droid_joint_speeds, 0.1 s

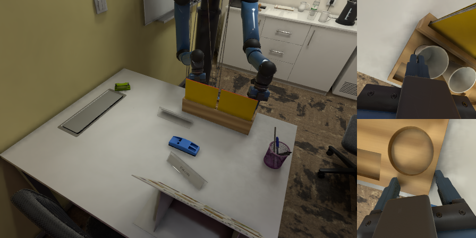R joints -12 10 112 0 -102 21, 535 -119 352, 34 7 -94, -13 -98 -12, 72. L joints -4 54 50 7 -89 -3, 763 138 413, 24 -14 -96, -15 -98 11, 3. Torso joints 546. Base. Camera 1606 -295 1144, -73 4 -68, 3 100 3

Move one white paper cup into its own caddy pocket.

[0.00, 0.00, 0.00, 0.00, 0.00, 0.00, 0.23, 0.00, 0.01, -0.04, 0.00, 0.03, -0.01, 1.00, 0.000, 0.000, 0.000, 0.00]
